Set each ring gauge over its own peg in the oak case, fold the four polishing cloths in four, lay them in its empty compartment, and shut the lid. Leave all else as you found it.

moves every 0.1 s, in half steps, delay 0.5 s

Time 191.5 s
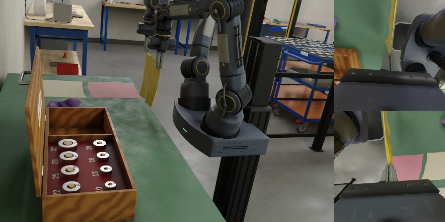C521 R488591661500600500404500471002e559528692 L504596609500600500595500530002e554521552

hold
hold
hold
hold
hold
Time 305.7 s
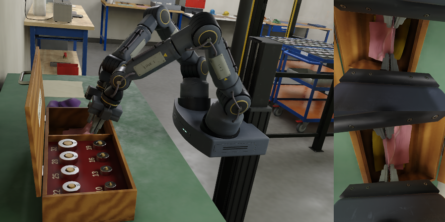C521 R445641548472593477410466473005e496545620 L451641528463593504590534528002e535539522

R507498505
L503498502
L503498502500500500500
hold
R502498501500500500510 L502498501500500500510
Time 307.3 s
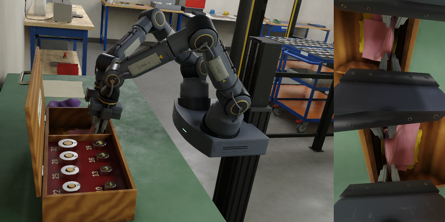C521 R449642549488598482406483471010e491549621 L455642529479597509594517529010e533541521

R503500502
R505500503501500496500 L503500502499500497500
R505500503501500491500 L506500502503500492500
R505500503503500488500 L506500502503500488500
R508500503505500486500 L506500502505500486500
R508496503503500488500 L507496505503500488500
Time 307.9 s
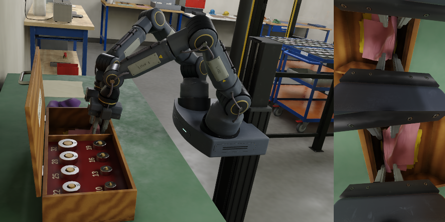C521 R449642550488598482406483471021e491549621 L455642529479597509594517529020e533541521

R508490503502500489500 L507490505502500489500
R505478503 L505478503
R501466503 L503466502
R502458501 L501456503
R497454501 L497452501
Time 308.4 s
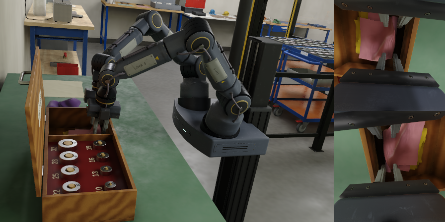C521 R450643550496599484405492471021e489552621 L456643529487598512595509529020e531543520

R491454499 L491456499
R488462497 L488462497
R486474495 L485474497
R487486498 L487486498
R491494499 L491494499
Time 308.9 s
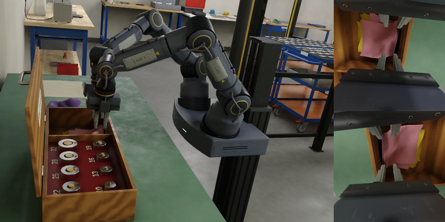C521 R451635550501599485404497471021e489551622 L457634530492599513595504529020e532542521

R494496501 L496496499
hold
hold
hold
R495498511 L497498505500500500503
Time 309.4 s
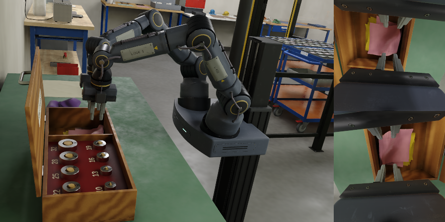C521 R447628549501599485404497471021e489551621 L453627528492599513595504529020e532541522

R487496523503500499504 L492496512500500500505
R479496534 L486496517498500499500
R475494541503500499508 L482494519498500499508
R472494548504500501500 L478494521
R468494553504500501504 L474494524498500499505
R462492559504500501500 L473492525
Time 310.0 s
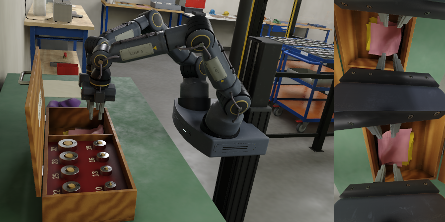C521 R446627549501599485404497471021e489551621 L452627528492599513595504529020e531542522

R459492564506500502504 L472492527499500497504
R458492565506500502500 L468492529
R455492569506500502505 L467492531498500499504
R458492565507500500500 L471492528498500499500
R458492565507500500503 L471492528498500499504
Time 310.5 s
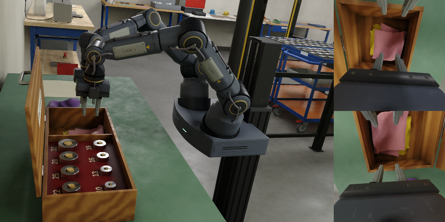C521 R438626561501599489404498471033e486551627 L446626534493599512596503529033e525545525

R462492559 L470494526498500499500
R466492557504500501503 L474494524498500499503
R469494549504502501500 L478494521
R473496542504500501500 L480494518
R480496532504500501500 L485494514
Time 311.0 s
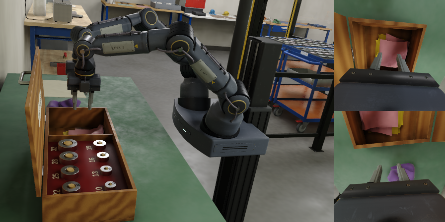C521 R426624579500600495404499471042e483551634 L437624541495599511596501529041e517550531

R487496525 L490496510500500500500
R494498515 L497496505
R499498504
hold
hold
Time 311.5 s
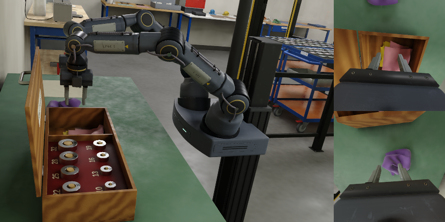C521 R416623593500600499404500471048e480554638 L430623547497599510596500529048e510556537

hold
hold
L503500499
R501498498
hold
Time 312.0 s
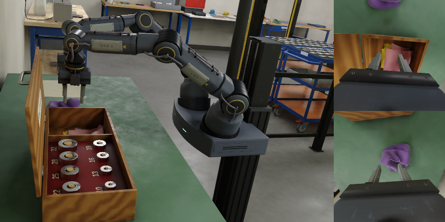C521 R414623596500600500404500471048e479555639 L428622548497599510596500529048e509557539

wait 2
B500498500
B500492500
B501483500
B501473500
R501500506 L499498504498500499500 B502464500
B502457499
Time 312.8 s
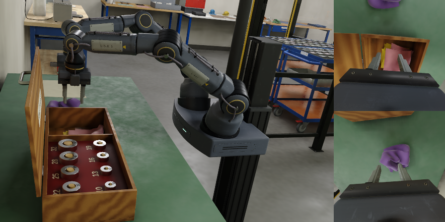C521 R413623596500600500404500471048e479555638 L428623548497599510596500529048e509557538

B502450499
B502444499
B503439499
B503436499
B503432500
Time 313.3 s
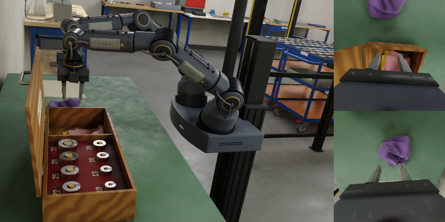C521 R410622606500600500404500471048e475555649 L424623559497599510596500529048e505558549

B503431499
L503498502 B503431499
B503433499
B503436499
B502441499
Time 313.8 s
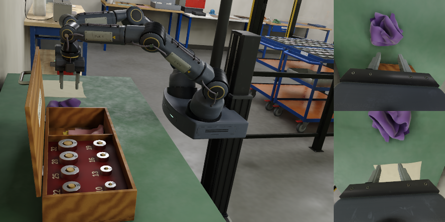C521 R399623636500600500404500471048e465555679 L413623589497599510596500529048e494558579

B502444500
B502450500
B502458499
B502465499
B501474500
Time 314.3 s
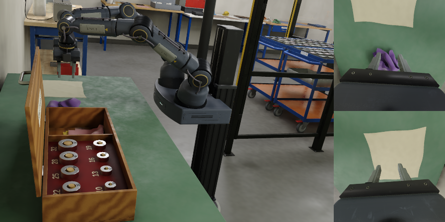C521 R386623672500600500404500472048e452555714 L401623625497599510596500528048e481558614

B501483500
B500493500
hold
hold
hold
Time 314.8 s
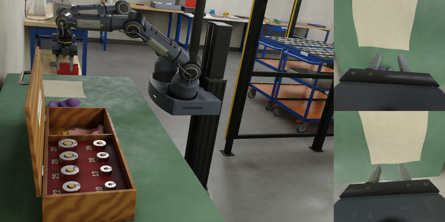C521 R378623697500600500404500472048e444555739 L392623649497600510596500528048e472558639

hold
R500508500 L500508500
R499518497 L499518497
R497528498 L498528496
R496534499 L497534498
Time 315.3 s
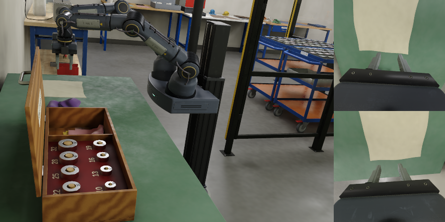C521 R376622701500600500404500472048e442555743 L391622653497599510596500528048e471558643

R494542498 L496542499
R492548497 L494548498
R492552497500498500500 L492550497500498500500
R494554498 L494552498
R494552498 L494552498
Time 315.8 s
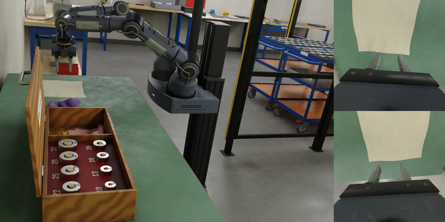C521 R376626700500600500404500472048e441557742 L390626652497599510596500528048e470559643

R494548498 L497548498
R497544498 L497544498
R498538499 L498538499
R500532500 L500532500
R502524501 L503522499
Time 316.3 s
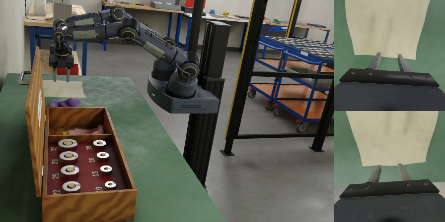C521 R373640700501600500404501471048e438564741 L388640652498599510596499529048e466566642

R503514502 L503516499
R502510501 L503510499
R502508501 L502508501
R503508499 L502508501
hold
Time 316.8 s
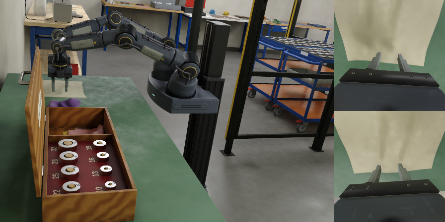C521 R372652699501600500404501471048e435570739 L386652651498599510596499529048e464572642

R504504501 L504504501
hold
hold
R503506499500500500495 L503504499500500500495
hold
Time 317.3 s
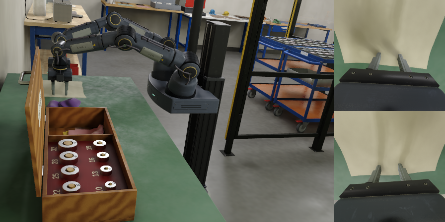C521 R371656699500600500404500471048e434571739 L386656651497599510596500529048e463574642

hold
hold
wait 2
R504504501500500500494 L503504502500500500494
hold
hold
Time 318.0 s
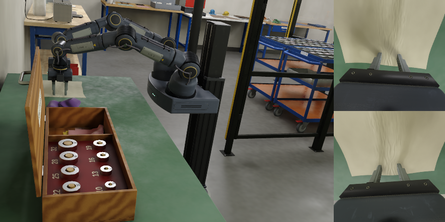C521 R371656699500600500404500471044e434572739 L386656651497599510596500529043e463574642

hold
R503504499500500500494 L503504499500500500494
hold
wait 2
R502504501500500500495 L502504501500500500495
hold
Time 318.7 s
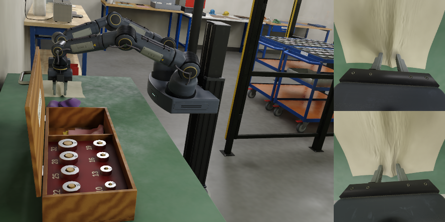C521 R372656699500600500404500471038e434571739 L386656651497599510596500529038e463574642

hold
R503504499500500500494 L504504501500500500494
hold
hold
hold
R504504501500500500495 L502504501500500500495
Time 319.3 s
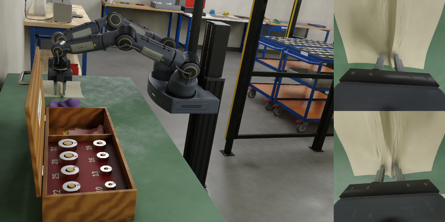C521 R371656699500600500404500471027e434572739 L386656651497599510596500529027e463574642

hold
hold
R502504501498498499492 L503504499500500500492
hold
R503504502500500500497 L503504499500500500497
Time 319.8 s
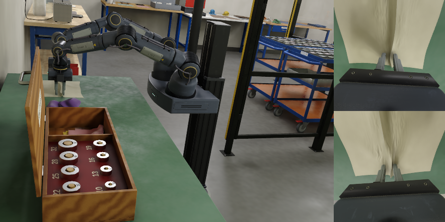C521 R371656699500600500404500471016e434572739 L386656651497599510596500529016e463574642

hold
R504504501500500500505 L503504499500500500505
hold
R503504502500500500495 L503504499500500500495
hold
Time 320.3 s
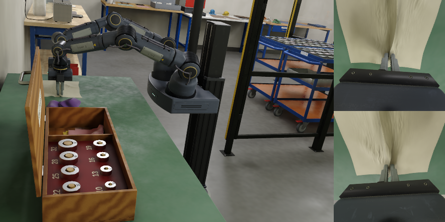C521 R371656699500600500405500470002e434572739 L386656651497599509596500530002e463574642

hold
hold
hold
hold
hold
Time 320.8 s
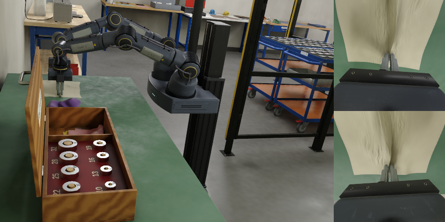C521 R371656699500600499404500470005e435571739 L386656651497599510596500530004e463574642

hold
R502504501500500500520 L503504499500500500520
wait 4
R504504501
R504504501501500498518 L504504501501500498518
hold
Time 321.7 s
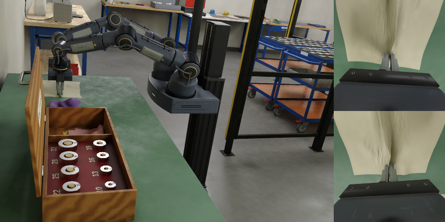C521 R371656699500600499404499471004e434571739 L386656651496599510596501530012e463574642

R503504499500500500500
hold
R503502499500500500505 L502502501500500500505
R503498499 L502496501
R504492501500500500506 L502492501500500500506
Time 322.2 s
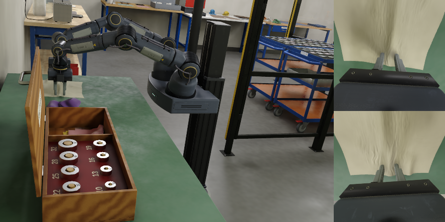C521 R371656699500600500404500471036e434571739 L386656651497599510596500530036e463574642

R504488501 L502488501
R502488501 L504488501
L503492499
hold
hold
